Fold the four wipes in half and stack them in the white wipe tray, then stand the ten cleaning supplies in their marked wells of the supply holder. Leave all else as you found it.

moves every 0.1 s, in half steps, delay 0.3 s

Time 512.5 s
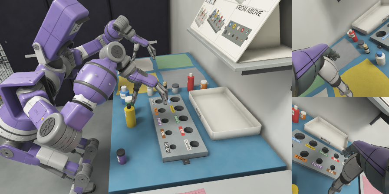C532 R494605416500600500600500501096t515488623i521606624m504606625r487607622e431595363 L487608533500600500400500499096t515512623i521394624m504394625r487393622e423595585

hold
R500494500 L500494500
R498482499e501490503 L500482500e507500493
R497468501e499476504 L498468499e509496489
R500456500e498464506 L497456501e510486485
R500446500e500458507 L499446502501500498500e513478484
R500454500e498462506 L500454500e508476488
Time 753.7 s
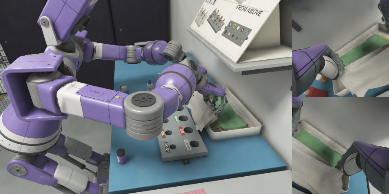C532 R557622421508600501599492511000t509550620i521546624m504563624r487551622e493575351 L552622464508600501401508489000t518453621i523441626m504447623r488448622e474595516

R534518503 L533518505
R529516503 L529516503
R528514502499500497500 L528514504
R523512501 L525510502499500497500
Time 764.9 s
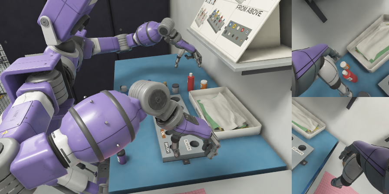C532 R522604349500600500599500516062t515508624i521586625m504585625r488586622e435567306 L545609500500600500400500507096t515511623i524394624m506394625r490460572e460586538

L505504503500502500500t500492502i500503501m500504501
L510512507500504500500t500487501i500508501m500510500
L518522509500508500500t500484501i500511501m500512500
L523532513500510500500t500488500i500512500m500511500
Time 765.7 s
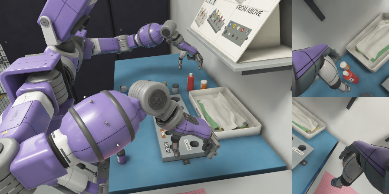C532 R522604349500600500599500516062t515508624i521586625m504585625r488586622e435567306 L548613501500600500401500512076t515497624i524406625m506405625r490460566e460587537

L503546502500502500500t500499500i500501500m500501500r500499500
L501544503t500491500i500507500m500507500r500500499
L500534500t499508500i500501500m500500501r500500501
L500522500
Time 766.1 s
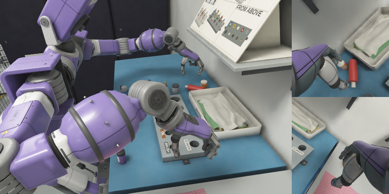C532 R522604349500600500599500516062t515508624i521586625m504585625r488586622e435567306 L550621502500600500401500515062t515490624i524413626m506413625r490460566e460590536

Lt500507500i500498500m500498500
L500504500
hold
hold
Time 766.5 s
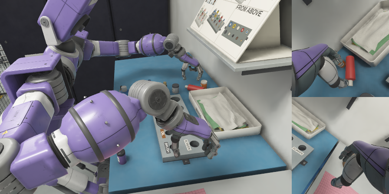C532 R522604349500600500599500516062t515508624i521586625m504585625r488586622e435567306 L550629503500600500401500516056t515488624i524417626m506416626r490460566e459593536

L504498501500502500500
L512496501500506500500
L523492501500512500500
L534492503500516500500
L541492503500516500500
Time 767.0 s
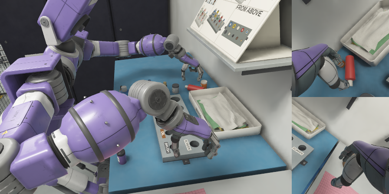C532 R522604349500600500599500516062t515508624i521586625m504585625r488586622e435567306 L551630503500600500401500517060t515490624i524416626m506416625r490460566e459593536

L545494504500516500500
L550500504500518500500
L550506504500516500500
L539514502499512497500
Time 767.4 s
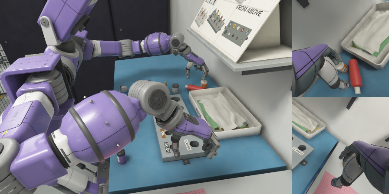C532 R522604349500600500599500516062t515508624i521586625m504585625r488586622e435567306 L559628503500600500404500528060t515490624i524416626m506416625r490460566e464592532

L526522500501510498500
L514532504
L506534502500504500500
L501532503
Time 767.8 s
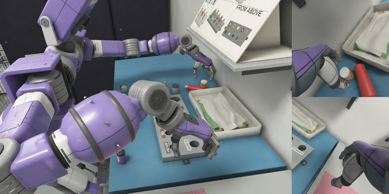C532 R522604349500600500599500516062t515508624i521586625m504585625r488586622e435567306 L568630504500600500407500538060t515490624i524416626m506416625r490460566e472589522

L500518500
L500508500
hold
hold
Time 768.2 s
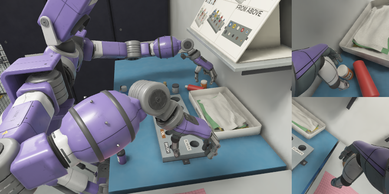C532 R522604349500600500599500516062t515508624i521586625m504585625r488586622e435567306 L569637504500600500409500541060t515490624i524416626m506416625r490460566e474590519

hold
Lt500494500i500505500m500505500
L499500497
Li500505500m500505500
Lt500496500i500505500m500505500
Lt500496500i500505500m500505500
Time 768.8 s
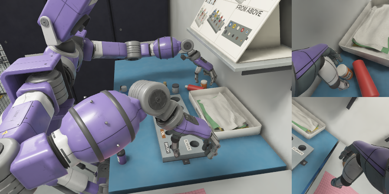C532 R522604349500600500599500516062t515508624i521586625m504585625r488586622e435567306 L569637504500600500409500540058t515490624i524416626m506416625r490460566e474591518

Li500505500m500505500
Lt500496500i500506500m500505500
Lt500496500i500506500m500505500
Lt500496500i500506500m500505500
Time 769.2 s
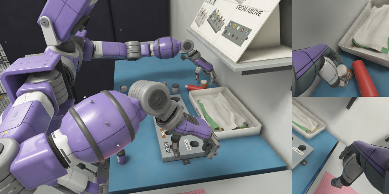C532 R522604349500600500599500516062t515508624i521586625m504585625r488586622e435567306 L569637504500600500409500540047t515484624i524423626m506422625r490460566e474591518

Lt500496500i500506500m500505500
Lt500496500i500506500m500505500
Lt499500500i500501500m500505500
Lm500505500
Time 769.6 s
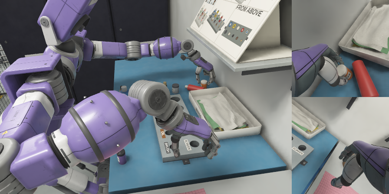C532 R522604349500600500599500516062t515508624i521586625m504585625r488586622e435567306 L569637504500600500409500540034t515479624i524430626m506429625r490460566e474591518

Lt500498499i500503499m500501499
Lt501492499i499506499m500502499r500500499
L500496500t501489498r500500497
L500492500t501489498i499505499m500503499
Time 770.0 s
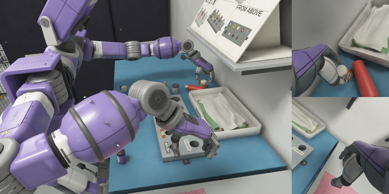C532 R522604349500600500599500516062t515508624i521586625m504585625r488586622e435567306 L569637504500600500409500540031t515479625i524433626m506434626r490460566e474591518

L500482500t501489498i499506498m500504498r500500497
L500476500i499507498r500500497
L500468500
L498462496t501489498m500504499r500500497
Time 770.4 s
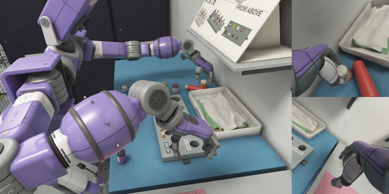C532 R522604349500600500599500516062t515508624i521586625m504585625r488586622e435567306 L569637504500600500409500540028t515477624i524434626m506434625r490460564e474591519

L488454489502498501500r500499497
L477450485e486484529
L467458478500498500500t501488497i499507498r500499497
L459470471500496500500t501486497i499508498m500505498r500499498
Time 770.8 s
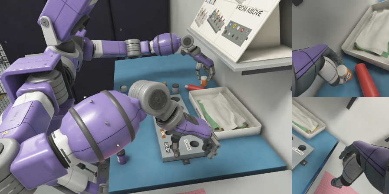C532 R522604349500600500599500516062t515508624i521586625m504585625r488586622e435567306 L569630504500600500408500540028t515477624i524434626m506435625r490460560e474588520

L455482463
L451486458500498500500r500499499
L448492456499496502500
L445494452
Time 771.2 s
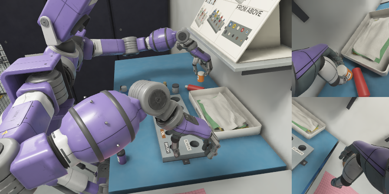C532 R522604349500600500599500516062t515508624i521586625m504585625r488586622e435567306 L562622499500600501408500538028t515477624i524434626m506435625r490458557e470587526

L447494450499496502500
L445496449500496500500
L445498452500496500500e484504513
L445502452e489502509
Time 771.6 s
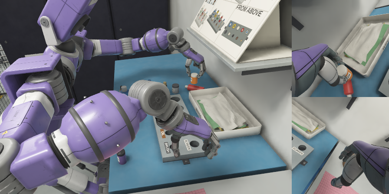C532 R522604349500600500599500516062t515508624i521586625m504585625r488586622e435567306 L551619490500600501407500536028t515477624i524434626m506435625r490457556e465589531

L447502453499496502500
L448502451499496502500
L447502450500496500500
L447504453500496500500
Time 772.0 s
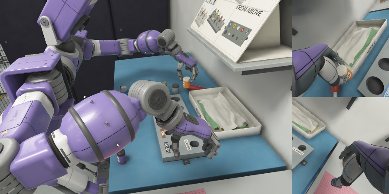C532 R522604349500600500599500516062t515508624i521586625m504585625r488586622e435567306 L541619480500600501406500533028t515477624i524434626m506435625r490457556e462590534

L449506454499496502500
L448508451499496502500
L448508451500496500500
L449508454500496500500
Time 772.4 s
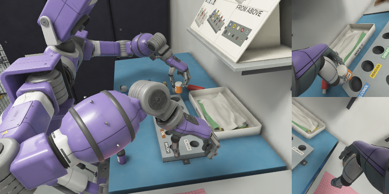C532 R522604349500600500599500516062t515508624i521586625m504585625r488586622e435567306 L528619469500600501405500530028t515477624i524434626m506435625r490457556e461593534

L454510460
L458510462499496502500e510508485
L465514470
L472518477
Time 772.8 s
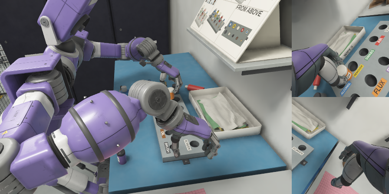C532 R522604349500600500599500516062t515508624i521586625m504585625r488586622e435567306 L518621459500600501404500527028t515477624i524434626m506435625r490457556e463596531

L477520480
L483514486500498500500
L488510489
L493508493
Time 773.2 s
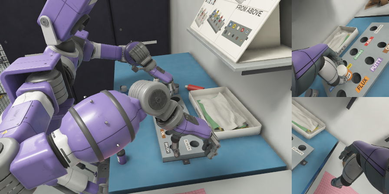C532 R522604349500600500599500516062t515508624i521586625m504585625r488586622e434567306 L511624453500600500403500525028t515477624i524434626m506435625r490457556e464598528

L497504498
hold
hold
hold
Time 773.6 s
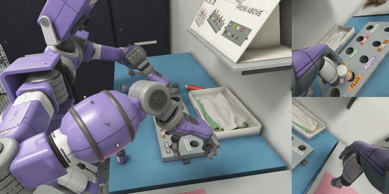C532 R522604349500600500599500516062t515508624i521586625m504585625r488586622e434567306 L507627450500600500403500524028t515477624i524434626m506435625r490457556e464600526

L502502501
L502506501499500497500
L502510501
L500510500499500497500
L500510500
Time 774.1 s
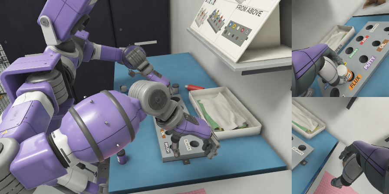C532 R522604349500600500599500516062t515508624i521586625m504585625r488586622e434567306 L507627450500600500403500524028t515477624i524434626m506435625r490457556e464601526

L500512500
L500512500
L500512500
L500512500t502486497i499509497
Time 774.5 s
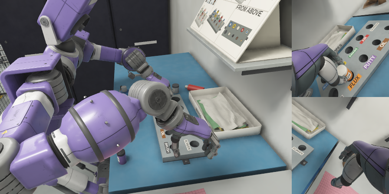C532 R522604349500600500599500516062t515508624i521586625m504585625r488586622e434567306 L507629450502600500403502524028t515477624i524434626m506435625r490457556e463602527

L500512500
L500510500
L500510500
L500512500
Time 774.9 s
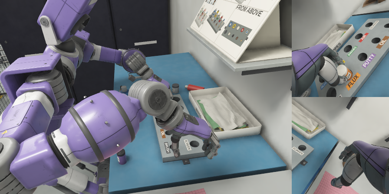C532 R522604349500600500599500516062t515508624i521586625m504585625r488586622e434567306 L507632450502600500403502524027t515477624i524434625m506435625r490457556e462603527

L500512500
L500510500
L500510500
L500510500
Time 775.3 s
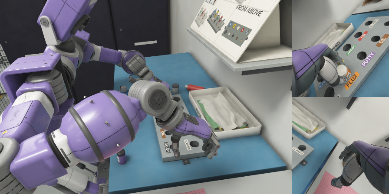C532 R522604349500600500599500516062t515508624i521586625m504585625r488586622e434567306 L507634450502600500403502524027t515477624i524434625m506435625r490457556e461604527

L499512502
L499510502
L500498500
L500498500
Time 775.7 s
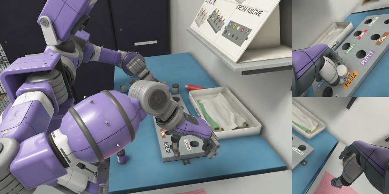C532 R522604349500600500599500516062t515508624i521586625m504585625r488586622e434567306 L507636450502600500403502524027t515477624i524434625m506435625r490457556e460605527

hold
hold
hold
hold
